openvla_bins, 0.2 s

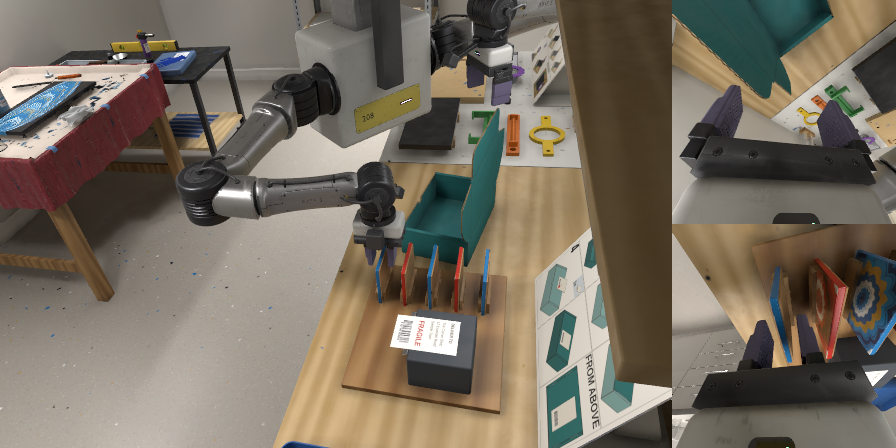R 95 66 1102, 13 78 61, 96 7 -29, 32. L 329 -292 1160, 13 78 61, -29 -56 78, 94. Base. Camera 1688, -12 -78 -61

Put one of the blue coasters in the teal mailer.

129 132 132 128 128 128 85 128 128 128 128 128 128 255 128 128 128
